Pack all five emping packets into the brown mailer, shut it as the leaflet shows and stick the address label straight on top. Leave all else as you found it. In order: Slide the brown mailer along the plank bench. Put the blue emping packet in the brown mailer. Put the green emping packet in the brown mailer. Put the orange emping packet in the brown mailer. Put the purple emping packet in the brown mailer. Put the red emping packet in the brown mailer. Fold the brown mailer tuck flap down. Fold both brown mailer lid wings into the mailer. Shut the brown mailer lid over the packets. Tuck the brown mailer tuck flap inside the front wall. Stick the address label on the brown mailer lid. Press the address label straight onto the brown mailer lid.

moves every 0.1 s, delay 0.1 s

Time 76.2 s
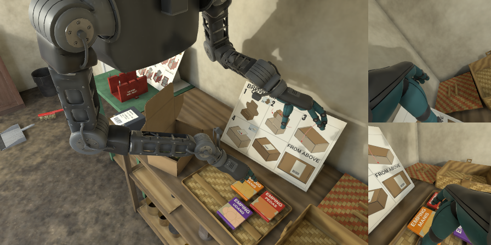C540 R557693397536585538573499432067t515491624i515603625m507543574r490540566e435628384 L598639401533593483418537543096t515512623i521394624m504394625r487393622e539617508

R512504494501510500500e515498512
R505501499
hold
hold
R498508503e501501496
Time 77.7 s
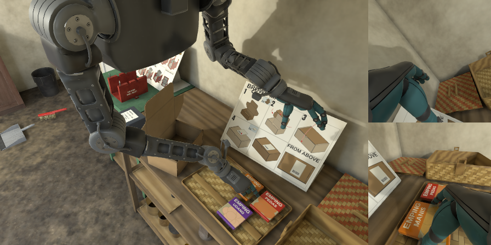C540 R562709395542585533561500421067t516491624i515603625m507543574r490540566e446629383 L598639401533593483418537543096t515512623i521394624m504394625r487393622e539617508

Ri500490501
Ri500495500e501500495
Rt499505500i500496500
Ri499497500
Rt499505500i500497500
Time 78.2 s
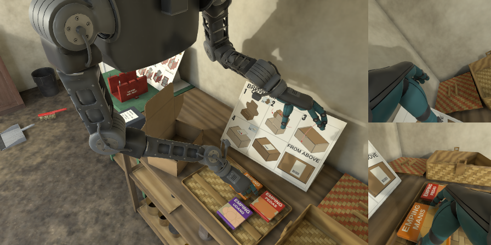C540 R562708395542585533561500421059t516495625i515595625m507543574r490540566e447629381 L598639401533593483418537543096t515512623i521394624m504394625r487393622e539617508

Rt499505500
Rt499505501i500496501
Rt499512501i500489501m500500498r500500498
Rt499518502i500482501m500500497r500500497
Rt499519502i500482501m500500497
Rt500519501i501481500m500500497r500500497
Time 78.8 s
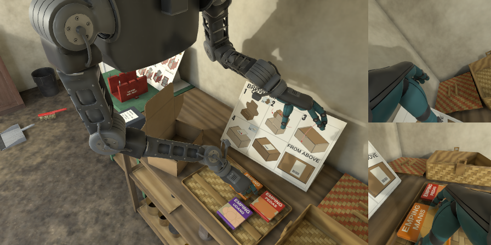C540 R562708395542585533561500421055t516498625i515593626m507543572r490540564e447629381 L598639401533593483418537543096t515512623i521394624m504394625r487393622e539617508

Rm500500497r500500497
Rm500500497
Rt499519501m500500497r500501497
R499500500
R499490500i501483501m500500497r500501497
R498479501499498500500
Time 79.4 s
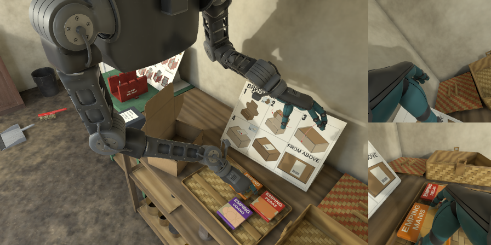C540 R562708395542585533561501421055t516498625i515592626m507543567r490541559e446629381 L598639401533593483418537543096t515512623i521394624m504394625r487393622e539617508

R491470506499492500500
R482468513499484500500t501518501i500481500m500501498r500501499e475500469
R474475519498477500500e476498456
R470482522498473499500e482495450
R468486525499471500500
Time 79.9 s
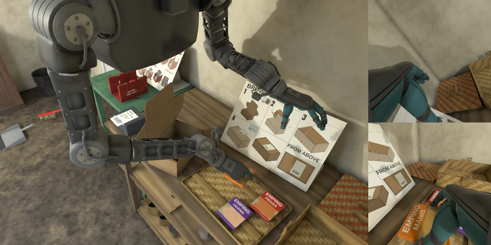C540 R553694401532586540580498439055t515498625i515592626m507544563r490542557e436629370 L598639401533593483418537543096t515512623i521394624m504394625r487393622e539617508

R467488525498471500500
R468488525498470500500
R467488525499470500500
R468487524499471500500e519481453
R468487525498471500500
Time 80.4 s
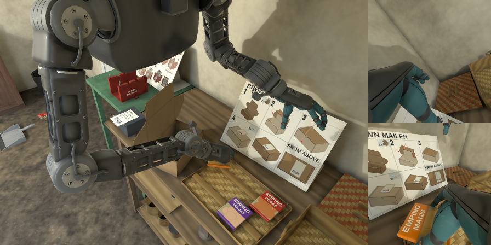C540 R536688414511587548599497483055t515498625i515592626m507544563r490542556e434623345 L598639401533593483418537543096t515512623i521394624m504394625r487393622e539617508

R468489525498471501500
R467490525498470501500
R467492525498470500500
R467495525498471500500
R466500525498471501500
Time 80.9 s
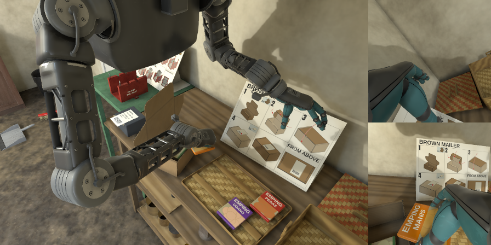C540 R515682428484589542591497540055t515498625i515592626m507544563r490542556e449613328 L598639401533593483418537543096t515512623i521394624m504394625r487393622e539617508

R465503525498470501500e556480496
R465507525498471500500e560480504
R466513523498472500500e551486514
R471523518498477501500t502519501m500501500r500501499e529501521
R479532515499484501500e507514524
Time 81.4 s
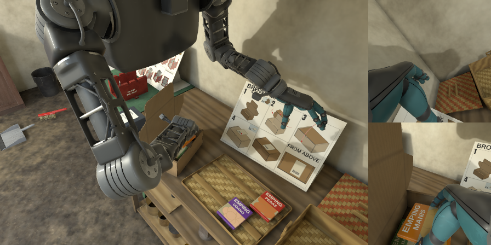C540 R496686440466591526560499580055t515498625i515592626m507544563r490542556e474605328 L598639401533593483418537543096t515512623i521394624m504394625r487393622e539617508

R487537510499492500500e492521523
R494536506e485520520
R497530502e484517515
R499521500e487512510
R501510499e492506505
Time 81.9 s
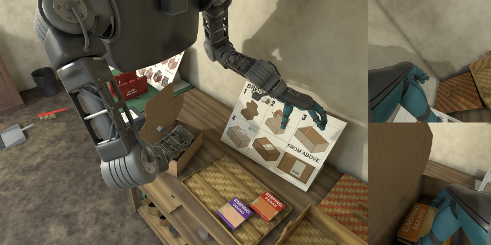C540 R491703444463591521551500586055t517498625i515592626m507545563r490543556e472614339 L598639401533593483418537543096t515512623i521394624m504394625r487393622e539617508

R501503499t499519501e497502502
Re499501500
R500501500
Rt500514501i501486501
R500499500t500505501i500495501
R500498500t500499500i500501500e493502500
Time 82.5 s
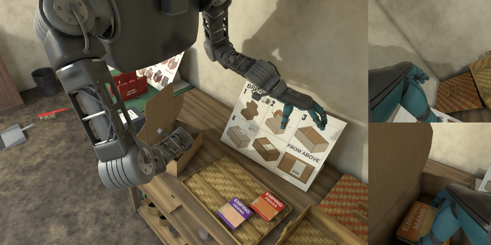C540 R491705444464591522551500586056t516498625i515592625m507545563r490543556e470615340 L598639401533593483418537543096t515512623i521394624m504394625r487393622e539617508

R500497500t500497500i500503500e490504500
R499495500t501496500i500505500e491503499
R501486499t500492499i500507500m500499505r500498504e494499494
R503476497t499496499i500507499m500500506r500497506
R509465494501504500500m500500506r500498508
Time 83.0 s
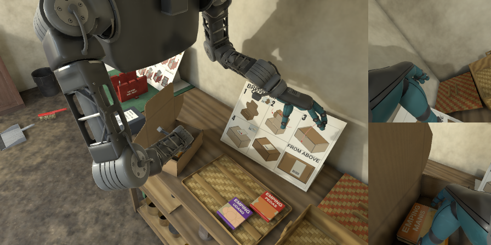C540 R491702444464591521551500586065t517492624i515600625m507545564r490543556e466616339 L598639401533593483418537543096t515512623i521394624m504394625r487393622e539617508

R517459489501509500500i500501500m500500506
R528467481501517500500r500500504
R537480475502525500500m500499504
R539490471502529501500
R538495468502530500500r500500501
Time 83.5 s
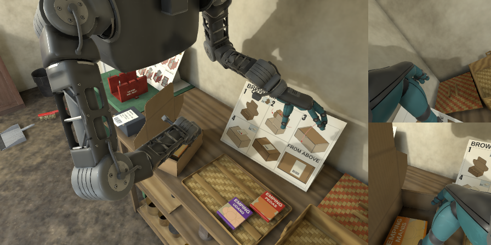C540 R503685436470590531570499571067t515491624i515603625m507544573r490540565e457613330 L598639401533593483418537543096t515512623i521394624m504394625r487393622e539617508

R535499463502530500500
R529503459502530500500
R526507456502530499500
R523509454502530499500
R522510453502530499500
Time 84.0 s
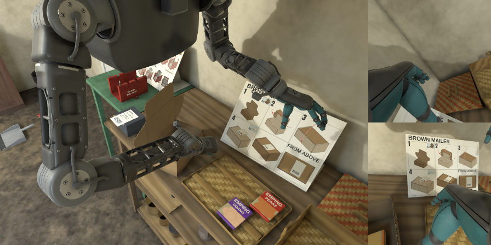C540 R521685417491589545597498524067t515491624i515603625m507544574r490540566e436616332 L598639401533593483418537543096t515512623i521394624m504394625r487393622e539617508

R521510453502530500500
R521511453502530500500
R522510453501531500500e480511536
R522510455501531499500
R522510455501531499500
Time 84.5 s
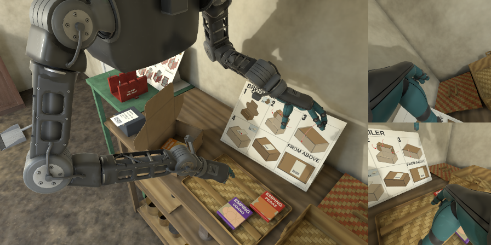C540 R534689392516587547595498470067t515491624i515603625m507544574r490540566e422620345 L598639401533593483418537543096t515512623i521394624m504394625r487393622e539617508

R521511456502530500500
R521510457502529500500
R517508465501524500500
R512507476501518500500
R506504488500510500500
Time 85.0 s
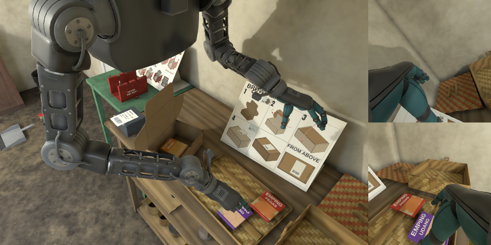C540 R545694368538586535568500427067t515491624i515603625m507544574r490540566e423626367 L598639401533593483418537543096t515512623i521394624m504394625r487393622e539617508

R502502497
hold
hold
R499508502
R498517503e504501502
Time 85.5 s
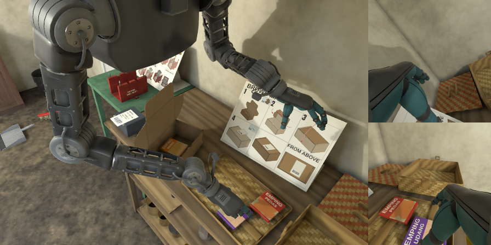C540 R547695365541586532562500421067t515491624i515603625m507544574r490540566e425627372 L598639401533593483418537543096t515512623i521394624m504394625r487393622e539617508

R498524503
R498526502
R498523502
R499517501
R500509499
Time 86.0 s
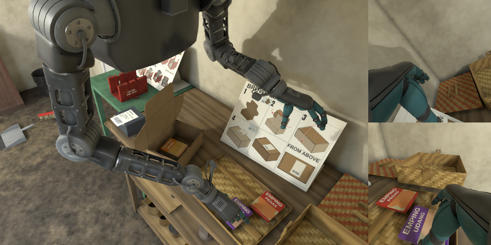C540 R546706366541585532562500421067t515491624i515603625m507544574r490540566e429628375 L598639401533593483418537543096t515512623i521394624m504394625r487393622e539617508

R500503500
hold
hold
Rt500508501i500494501
hold
Ri500494500
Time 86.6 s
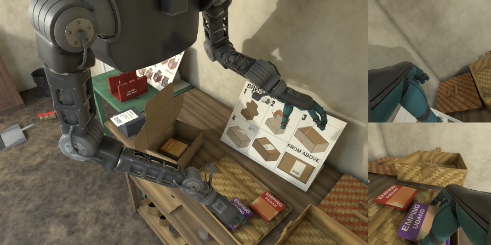C540 R546709366541586532562500421065t516492624i515601625m507544574r490540566e430628376 L598639401533593483418537543096t515512623i521394624m504394625r487393622e539617508

R500500499t499506500i500496500
Ri500496500
Rt499507501i500495501m500500499r500500499
Rt499513502i500488502m500500497r500500497
Rt500519501i501483501
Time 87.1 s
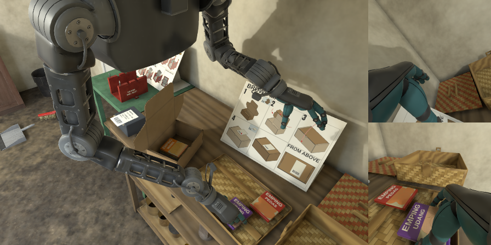C540 R546708366541586532562500421056t516497624i515594625m507544574r490540566e430628376 L598639401533593483418537543096t515512623i521394624m504394625r487393622e539617508

Rm500500497r500500497
Rt500519501m500500497r500500497
Rm500500497
Rm500500497r500500497
Rm500500497r500501497
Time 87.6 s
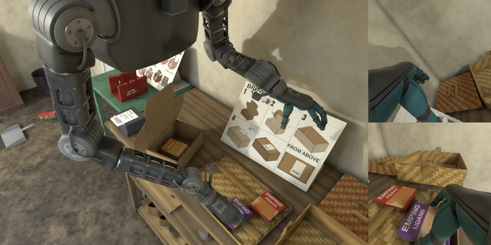C540 R546708366541586532562500421055t517499625i515593626m507544569r490541561e430628375 L598639401533593483418537543096t515512623i521394624m504394625r487393622e539617508

R500494501
R500482501m500500497r500501497
R497472508500495500500
R491468519500486500500
R485472532499478500500i500483501m500501498r500501499
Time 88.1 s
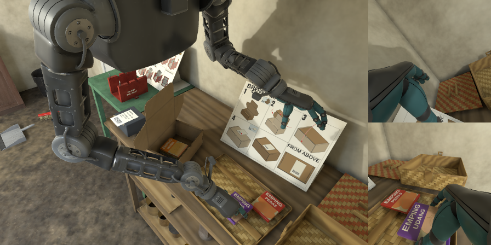C540 R545700369539586534566500425054t516499625i515594626m507544565r490542556e426627373 L598639401533593483418537543096t515512623i521394624m504394625r487393622e539617508

R481480541499473500500e486488449
R480486546500470500500
R478487546500468500500
R478487547500468500500
R478488547499468500500
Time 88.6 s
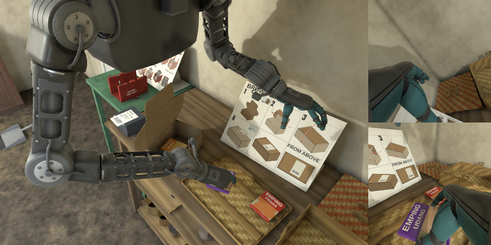C540 R534690392518586547594499467055t516499625i514594626m507545563r490543556e421622349 L598639401533593483418537543096t515512623i521394624m504394625r487393622e539617508

R479488547499469500500
R479487548500469501500
R478487548500468501500
R478489547500468500500
R475492545500468500500e551489484
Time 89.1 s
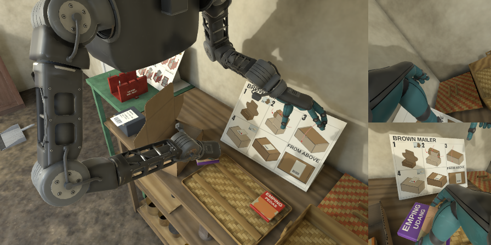C540 R521684417490587548597499523055t516499625i514594626m507545563r490543556e435616332 L598639401533593483418537543096t515512623i521394624m504394625r487393622e539617508

R471495542499468501500e552489489
R466500536499468501500e549490495
R460504534499469501500e546491501
R460511529499471500500e542494508
R463519526499474500500
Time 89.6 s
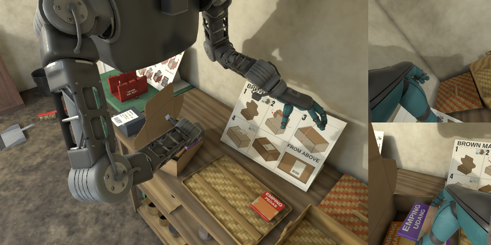C540 R504683435467588535573500568055t516499625i514594626m507545563r490543556e459611328 L598639401533593483418537543096t515512623i521394624m504394625r487393622e539617508

R471528520500481500500
R483536513500490500500
R492536505e496514520
R498528502e486515516
R499517500e487510511
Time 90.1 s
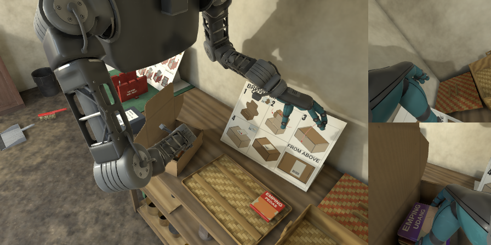C540 R491699444459588524551500586055t516499625i514594626m507545563r490543556e468614337 L598639401533593483418537543096t515512623i521394624m504394625r487393622e539617508

R500507500500500500500e494504505
Re499501501
hold
hold
R500500500t500509501i501491501
R500498500t500499500i500499500
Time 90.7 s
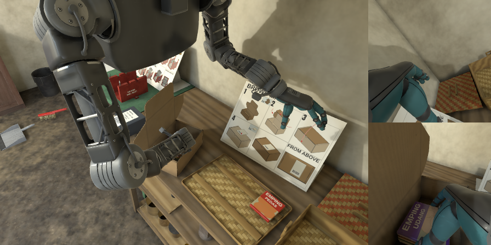C540 R491702444459588525551500586055t516499625i514594626m507545563r490543556e465617340 L598639401533593483418537543096t515512623i521394624m504394625r487393622e539617508

R500497500t500498500i500502500
R501495500t500496500i499504500
R502487499t500494500i500506500m500499503r500499502
R504476497500501500500t500494499i501506499m500500506r500499505
R512468491500505500500m500500506r500499505
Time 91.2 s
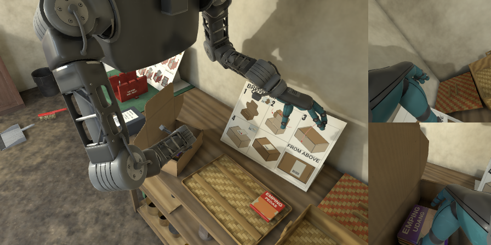C540 R491698444459588524551500586064t516493624i514600625m507544565r490542557e465616338 L598639401533593483418537543096t515512623i521394624m504394625r487393622e539617508

R521465485500511500500m500500506r500499506
R532473478500518500500i500501500m500499505r500499505
R539483474501523500500m500499504r500499504
R542492471501525500500
R542496469501526500500t499500500r500500501
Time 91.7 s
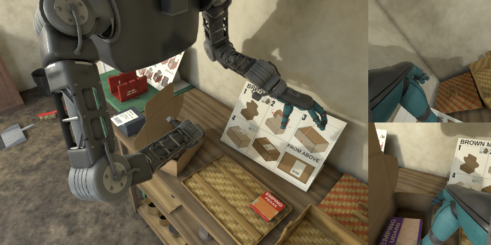C540 R507684434468588536574500567068t516490624i515603625m507543573r490540565e458613329 L598639401533593483418537543096t515512623i521394624m504394625r487393622e539617508

R541500467501527500500m500500501r500500501
R539503466500527500500
R538506465500527500500
R537508465500527499500
R537509464500526499500
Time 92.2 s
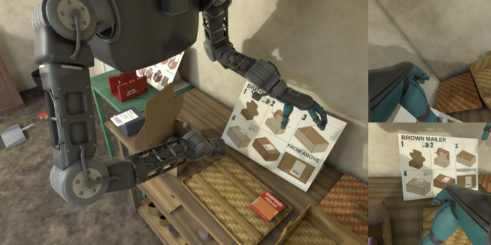C540 R529685416488587547597500525067t515490624i515603625m507543574r490540566e445616331 L598639401533593483418537543096t515512623i521394624m504394625r487393622e539617508

R537508465500526499500
R538508465500527499500
R537508466500527500500e495515532
R537508466500527500500
R538508466500527499500
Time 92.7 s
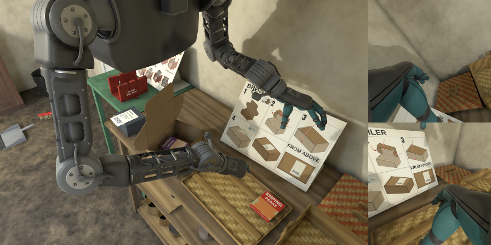C540 R549689397512587548597500477067t515490624i515603625m507543574r490540566e439623344 L598639401533593483418537543096t515512623i521394624m504394625r487393622e539617508

R537509468500527499500
R537508467500526500500
R537508467500526500500
R536508469500526500500e530502542
R529507477500521500500e529499533
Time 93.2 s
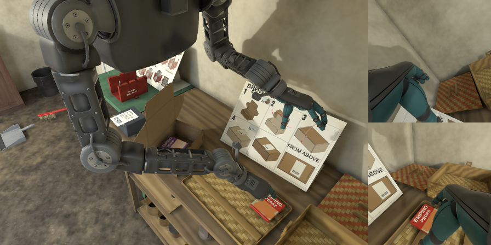C540 R570693378533586538575500434067t515490624i515603625m507543574r490540566e446628365 L598639401533593483418537543096t515512623i521394624m504394625r487393622e539617508

R522504483499515500500e524497519
R511502492499508500500e514498508
hold
R500500501
hold
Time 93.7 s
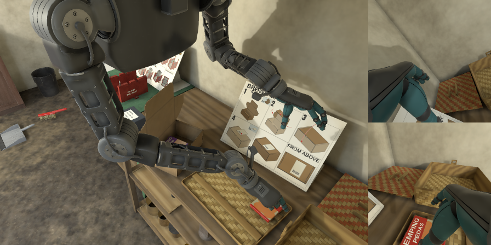C540 R577695371539587531562500421067t515490624i515603625m507543574r490540566e456628374 L598639401533593483418537543096t515512623i521394624m504394625r487393622e539617508

R501501501
R499508502e502500497
R499516503e505499493
R498524503e508498492
R498526503e510498494
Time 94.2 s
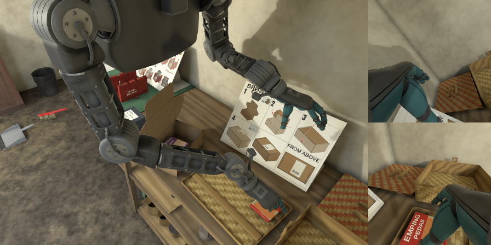C540 R577698372539587531562500422067t515490624i515603625m507543574r490540566e457628372 L598639401533593483418537543096t515512623i521394624m504394625r487393622e539617508

R499523502e510497494
R500517501e510497494
R500509500e506498496
Re502499498
hold
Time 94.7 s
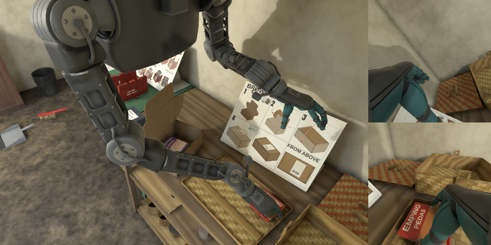C540 R577709373539587531562500422068t515490624i515603625m507543574r490540566e462626370 L598639401533593483418537543096t515512623i521394624m504394625r487393622e539617508

hold
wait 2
R500500499t500507501i499489501
Re500500495
R500500500501501500500t500506501i499493501
Rt500504500i500497500
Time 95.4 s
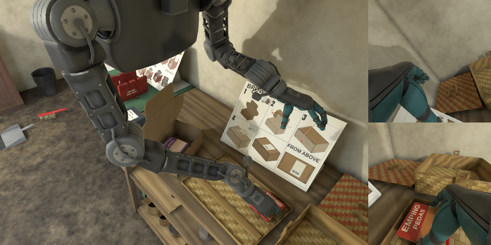C540 R577709373539587531562500422058t515495624i515594626m507543574r490540566e462626369 L598639401533593483418537543096t515512623i521394624m504394625r487393622e539617508

Rt500506501i501495501m500500499r500500499
Rt500512501i501487501m500500497r500500497
R500498500t500518502i501482501
R500488500m500500497r500500497
R498477502500498500500t501519501m500500497r500500497
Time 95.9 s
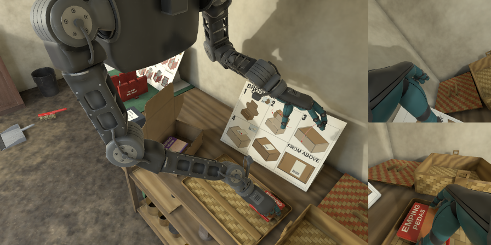C540 R577708373539586531561500421055t515498625i515593626m507543572r490540563e462626368 L598639401533593483418537543096t515512623i521394624m504394625r487393622e539617508

R489471509499492500500t501518501m500500497e477502479
R479470518500485500500i500483500m500500497r500500497e471500469
R469477527500478500500i501482500m500500497r500501497e470496463
R465485532501474500500e475492460
R463490534501472500500m500500497r500501497e482489458
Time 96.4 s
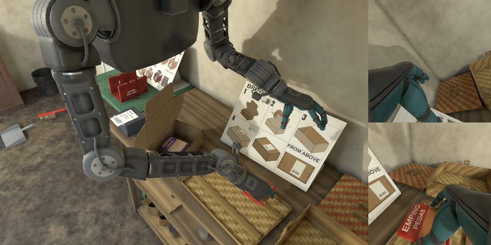C540 R567694382531587539579500438055t515498625i515593626m507543567r490541559e450626357 L598639401533593483418537543096t515512623i521394624m504394625r487393622e539617508

R463490535501472500500e490485458
R462489535501472500500
R462489535501472501500m500501498r500501499
R462490535501472501500
R463490535501472501500
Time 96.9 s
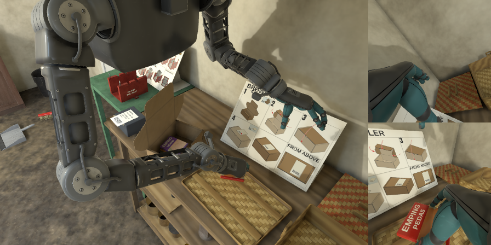C540 R545689402508586550599501484055t515498625i515593626m507544564r490542556e444619337 L598639401533593483418537543096t515512623i521394624m504394625r487393622e539617508

R463489536501472500500e526477470
R464489536501472500500
R463490536501472501500
R463491536501472501500
R461494535501472501500
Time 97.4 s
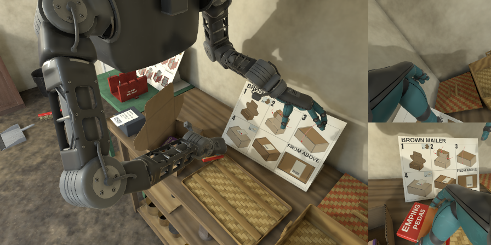C540 R524683421482586548594501534055t515498625i515593626m507544563r490543556e456608323 L598639401533593483418537543096t515512623i521394624m504394625r487393622e539617508

R460497534501472500500
R458502532501472500500
R457506530500472501500e554481518
R459512527500474501500e542492525
R463518524500477500500e523506527
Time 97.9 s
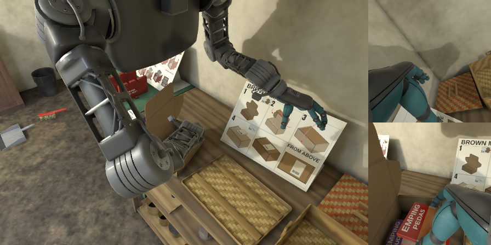C540 R501684437460585534566501575055t515498625i515593626m507544563r490543556e481598325 L598639401533593483418537543096t515512623i521394624m504394625r487393622e539617508

R474527518500485500500t502518501i500482501m500501500r500501500e502519525
R485533512500493500500e486526521
R494530505e480525515
R498522501500499500500e481519510
R500511500e488510505
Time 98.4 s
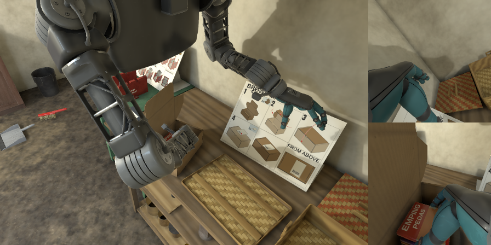C540 R490698444454585527551500586055t516499625i514593626m507545563r490544556e481607337 L598639401533593483418537543096t515512623i521394624m504394625r487393622e539617508

R500504500e496503502
hold
Rt499517501
hold
Rt500513501i501486501
R500499499t500504501i500495501e497502499
R500498499t501499500i500501500e494503498
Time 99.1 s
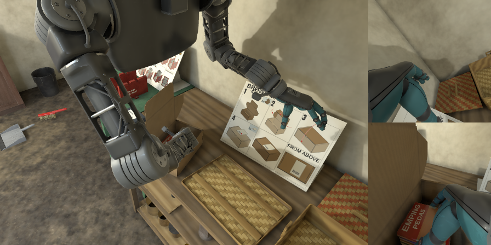C540 R491699444454585527551500586056t516498625i515593626m507545563r490544556e478610338 L598639401533593483418537543096t515512623i521394624m504394625r487393622e539617508

R500498500t501497500i500503500e493504499
R501495500t501496500i500505500e492503498
R502486499t499493499i500508499m500499505r500498504e487502493
R506476496500502499500t499496499m500498507r500497506e480502489
R518471488498506497500m500498507r500497507e478499483
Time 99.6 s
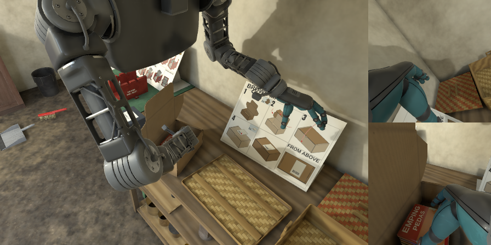C540 R491696444454585527550500586065t516493625i515600625m507545564r490543557e473612336 L598639401533593483418537543096t515512623i521394624m504394625r487393622e539617508

R530471479497510496500t499500500m500500506r500499505e483494480
R539477473496514494500m500500504r500500504e486492481
R541484470495517493500m500500503
R536486463495519493500r500500502
R528485457495519493500
